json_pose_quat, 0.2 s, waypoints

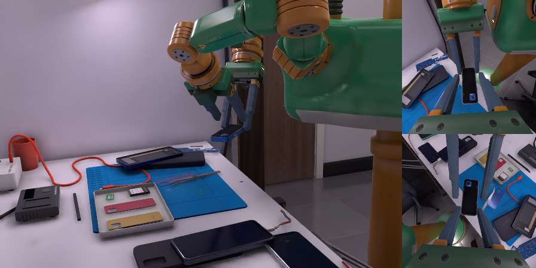R 210 165 877, -4 52 -85, 100 2 -4, 39. L 208 203 905, 1 -72 -70, -100 -3 2, 46. Camera -177 1004 1106, 48 -84 -26, -88 -48 -5
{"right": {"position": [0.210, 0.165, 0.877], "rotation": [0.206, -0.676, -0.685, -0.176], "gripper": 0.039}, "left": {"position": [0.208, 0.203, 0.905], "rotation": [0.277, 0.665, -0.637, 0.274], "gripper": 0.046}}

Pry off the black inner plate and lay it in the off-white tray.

{"right": {"position": [0.210, 0.166, 0.877], "rotation": [0.206, -0.675, -0.685, -0.179], "gripper": 0.029}, "left": {"position": [0.208, 0.194, 0.885]}}
